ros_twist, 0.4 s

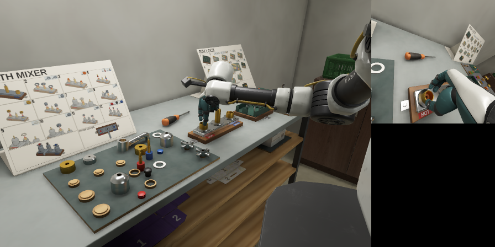R 424 -623 73, 5 -2 -100, 47 -88 4, 25, tips 15 26 124, 24 66 126, 7 66 125, -10 41 62, -21 39 58. Base. Camera 165 221 434, 34 -85 -39, -93 -37 2

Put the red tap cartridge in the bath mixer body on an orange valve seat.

twist: {linear: {x: 0.011, y: 0.015, z: 0.039}, angular: {x: 0.01, y: 0.01, z: -0.03}}
gripper: {position: 0.031}
thumb: {thumb_x: 0.000, thumb_y: -0.008, thumb_z: -0.001}
index: {index_x: 0.000, index_y: 0.008, index_z: -0.003}
middle: {middle_x: 0.000, middle_y: 0.010, middle_z: 0.000}
ring: {ring_x: 0.000, ring_y: 0.000, ring_z: 0.006}
little: {little_x: 0.000, little_y: 0.000, little_z: 0.000}
cmd_vel: {linear: {x: 0.000, y: 0.000}, angular: {z: 0.000}}
